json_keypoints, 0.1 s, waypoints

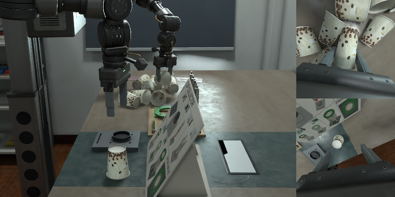R 301 -569 261, 1 0 -100, -34 -94 0, 86. L 501 254 104, -6 13 -99, 91 42 0, 55. Base. Camera 352 -1556 625, 4 94 -33, 100 -4 -1
{"right": {"points": [300.2, -568.9, 381.2, 318.8, -519.2, 261.1, 283.0, -619.1, 261.2]}, "left": {"points": [508.6, 239.0, 223.2, 535.5, 270.2, 104.3, 467.3, 238.6, 104.4]}, "base": [0.0, 0.0, 0.000]}

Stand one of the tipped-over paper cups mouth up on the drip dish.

{"right": {"points": [299.9, -568.3, 381.2, 318.3, -519.1, 261.0, 283.0, -619.3, 261.5]}, "left": {"points": [471.3, 191.4, 248.0, 506.3, 204.1, 128.1, 439.5, 173.2, 128.0]}}
